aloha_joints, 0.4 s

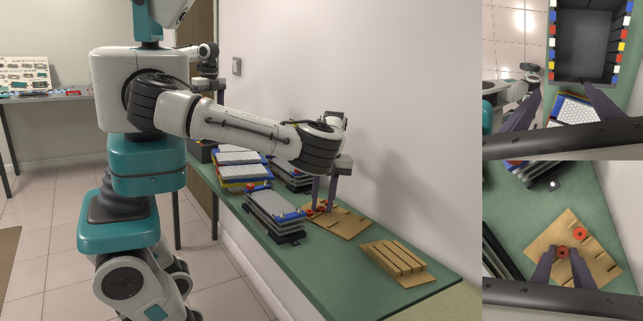R joints 76 31 -85 83 -102 87 -9, 516 -161 22, 0 0 -100, 88 -48 0, 32. L joints 92 85 -77 134 101 -101 -19, 301 335 176, 0 0 -100, 94 35 0, 91. Torso joints 346. Base. Camera 2 -863 500, 32 87 -37, 94 -33 2
[1.607, 1.478, -1.345, 2.339, 1.756, -1.760, -0.333, 0.71, 1.324, 0.541, -1.483, 1.451, -1.774, 1.510, -0.164, 0.25, 0.346, 0.000, 0.000, 0.000]

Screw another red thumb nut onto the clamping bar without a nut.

[1.607, 1.478, -1.345, 2.339, 1.756, -1.760, -0.333, 0.71, 1.331, 0.543, -1.479, 1.456, -1.769, 1.519, -0.163, 0.14, 0.346, 0.000, 0.000, 0.000]
